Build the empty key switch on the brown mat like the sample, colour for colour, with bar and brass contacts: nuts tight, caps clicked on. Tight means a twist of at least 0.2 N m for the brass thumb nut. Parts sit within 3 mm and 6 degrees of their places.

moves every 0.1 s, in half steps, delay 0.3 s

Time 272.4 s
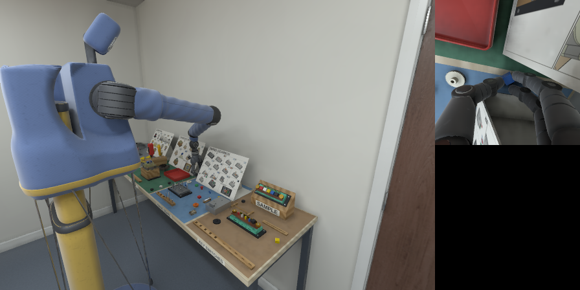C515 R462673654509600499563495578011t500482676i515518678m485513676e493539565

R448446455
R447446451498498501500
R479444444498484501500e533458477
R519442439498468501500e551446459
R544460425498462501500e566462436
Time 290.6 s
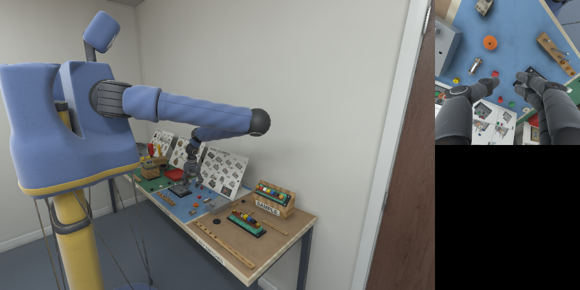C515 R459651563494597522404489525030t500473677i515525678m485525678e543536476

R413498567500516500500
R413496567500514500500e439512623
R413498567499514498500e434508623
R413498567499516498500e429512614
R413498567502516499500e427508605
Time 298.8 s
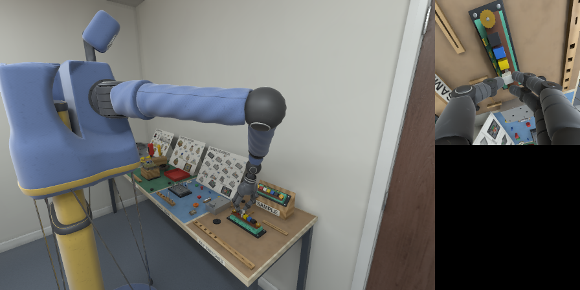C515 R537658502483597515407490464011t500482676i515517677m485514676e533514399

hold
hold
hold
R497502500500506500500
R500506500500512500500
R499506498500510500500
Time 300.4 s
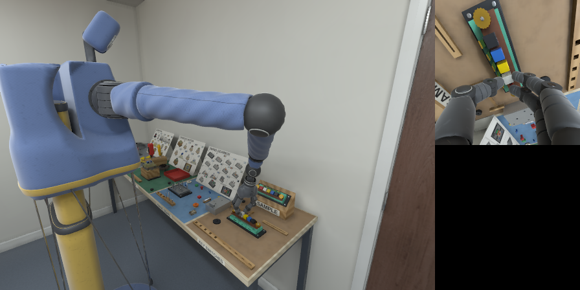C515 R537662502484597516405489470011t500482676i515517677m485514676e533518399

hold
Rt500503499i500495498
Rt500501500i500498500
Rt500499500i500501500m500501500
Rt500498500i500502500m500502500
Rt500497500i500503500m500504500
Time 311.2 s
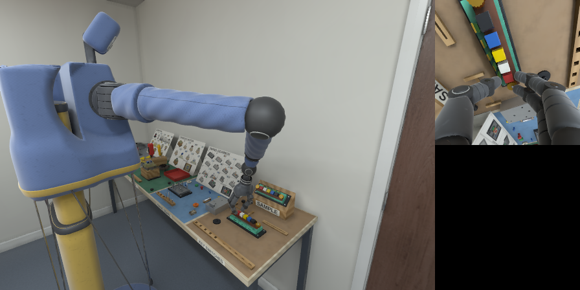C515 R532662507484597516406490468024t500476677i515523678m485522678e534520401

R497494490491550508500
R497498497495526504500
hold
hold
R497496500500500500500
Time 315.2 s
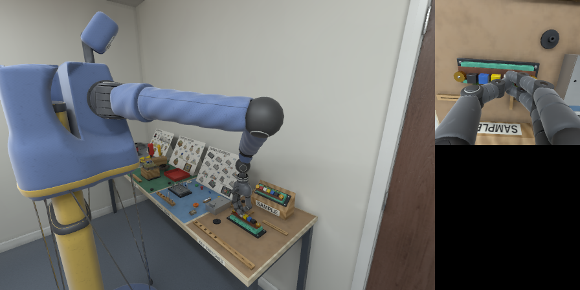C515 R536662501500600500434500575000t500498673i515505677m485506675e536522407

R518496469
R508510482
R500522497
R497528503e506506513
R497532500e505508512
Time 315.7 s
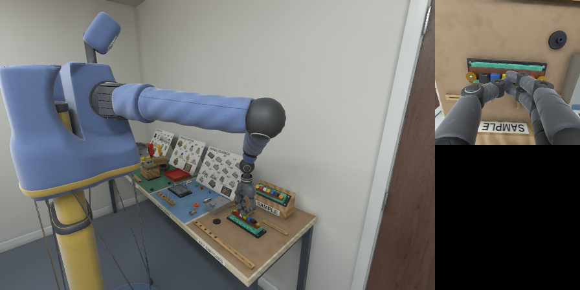C515 R540661496500600500434500575000t500498674i515505677m485506676e534521402

R499532498
R499518498
R497494500
R505482490
R519484473
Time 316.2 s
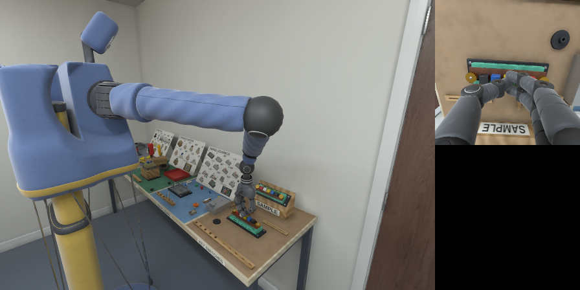C515 R540662496500600500434500575000t500498673i515505677m485506675e534521403

R519494470
R508510482
R500522497
R497530503
R497534500
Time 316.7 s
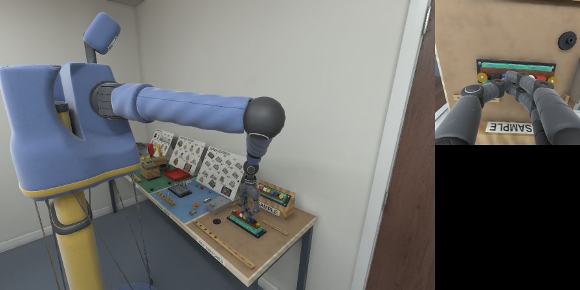C515 R545661491500600500434500575000t500498674i515505677m485506676e532520398

R497532497
R497518497
R496494498e499494496
R505482490
R521482472
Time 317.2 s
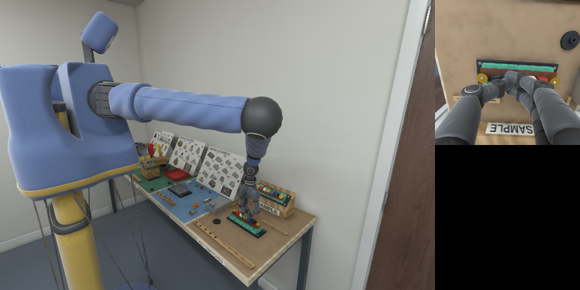C515 R545662491500600500434500575000t500498673i515505677m485506675e532521398

R520494467
R507512484
R499524498
R497528503
R497534503
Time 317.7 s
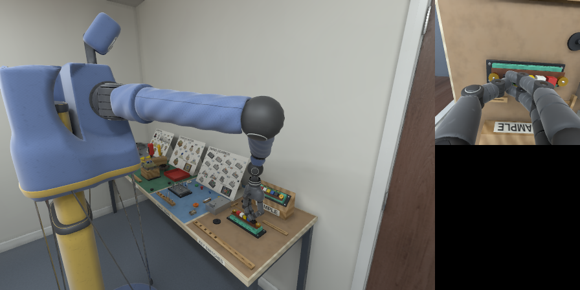C515 R549661486500600500434500575000t500498674i515505677m485506676e530519394

hold
hold
R497532500
hold
hold
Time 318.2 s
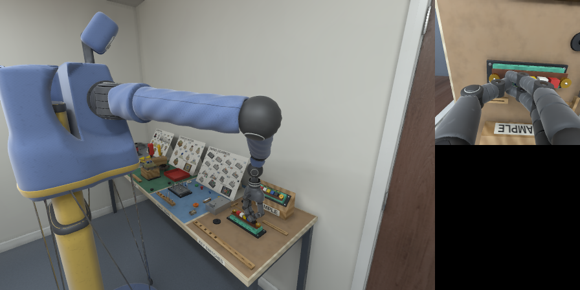C515 R549662486501600500434500575000t500498673i515505677m485506675e531520395

R496506501t500509495i500491495m500492497
R496482501t500488502i500510500m500510502
R494462502t500464504i500531501m500530503e495482488
R489446502t500458504i500539502m500538503
R470438499
R452436493t500484500m500516500
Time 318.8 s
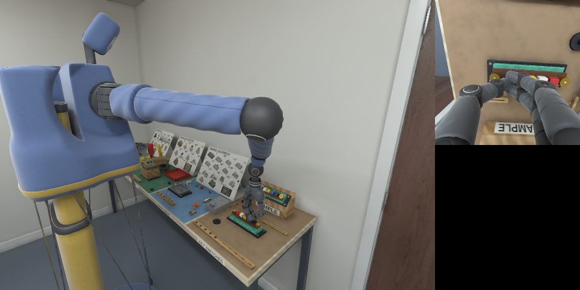C515 R549660486500600500434500575000t500493673i515508676m485510676e530520394

R438448492
R428464493i500503500
R435474495
R449480496
R469488498
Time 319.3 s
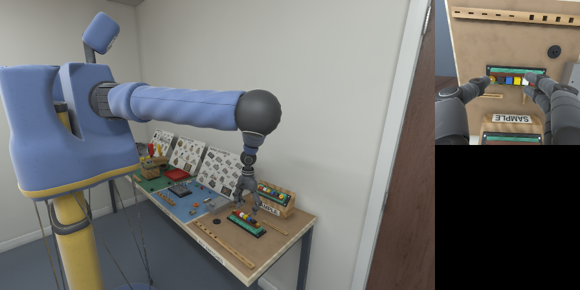C515 R538645484501600500434500575068t500454677i515544678m485545678e527516387

R489496499
hold
hold
hold
hold
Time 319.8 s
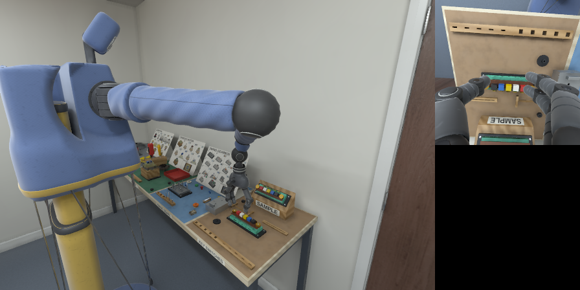C515 R529642484500600500434500575070t500453677i515545678m485545678e525515384

hold
hold
hold
hold
hold
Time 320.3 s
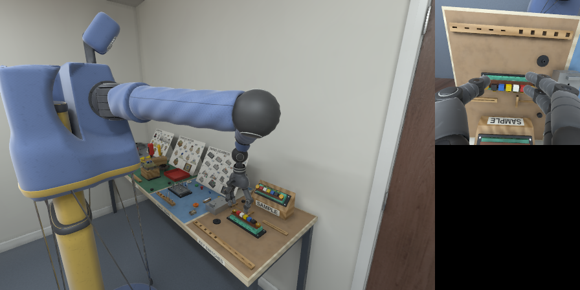C515 R529642483500600500434500575070t500453677i515545678m485545678e525515384

hold
hold
hold
hold
hold
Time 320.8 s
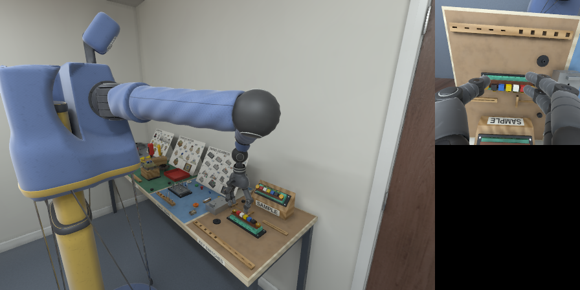C515 R529642483500600500434500575070t500453677i515545678m485545678e525515384

done
